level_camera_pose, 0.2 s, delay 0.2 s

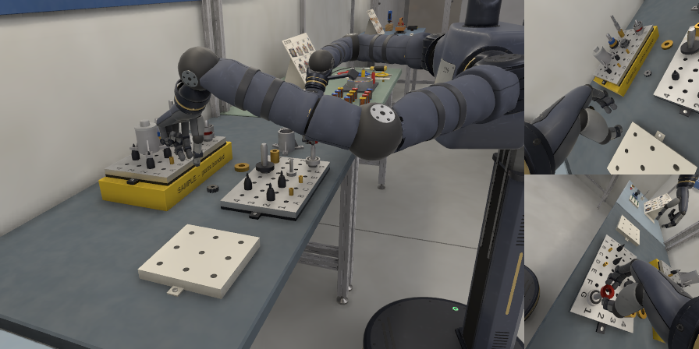R 127 392 1147, 0 100 0, -47 0 -88, 24, tips 16 27 124, 24 67 125, 6 66 125, -10 43 56, -22 42 51. L -164 312 825, 0 100 0, 61 0 -80, 31, tips 15 -23 124, 24 -69 125, 6 -70 125, -10 -40 66, -22 -39 59. Base. Camera 504, -2 40 92, 100 4 0
R532598537500600500453500412024t500500500i500500500m500500500r500500500l500500500 L459578456500600500561500420031t500500500i500500500m500500500r500500500l500500500 B500500500

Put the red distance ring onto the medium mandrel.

R532600537501600500453501412009t500508498i499497499m500497499l501499501 Lr500500499
